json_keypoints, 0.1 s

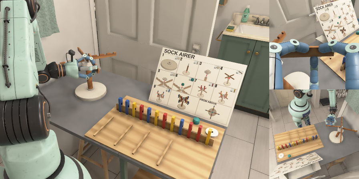R 522 -42 1048, 52 -85 -9, -69 -36 -63, 23, tips 0 -20 131, 16 10 132, -17 9 132. Base. Camera -402 -338 1540, 83 10 -55, 12 -99 0
{"arm": {"points": [458.8, 60.0, 1058.9, 536.4, -33.9, 1061.1, 506.9, -49.2, 1034.0], "thumb": [0.0, -20.4, 131.4], "index": [16.1, 9.5, 132.2], "middle": [-16.7, 9.5, 132.0]}, "base": [0.0, 0.0, 0.000]}

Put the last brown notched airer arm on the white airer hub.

{"arm": {"points": [457.7, 57.9, 1055.0, 529.8, -39.0, 1053.2, 510.3, -49.1, 1035.3], "thumb": [0.0, -16.4, 129.7], "index": [8.4, 7.2, 128.2], "middle": [-9.0, 5.7, 127.3]}, "base": [-0.1, -0.1, 0.000]}
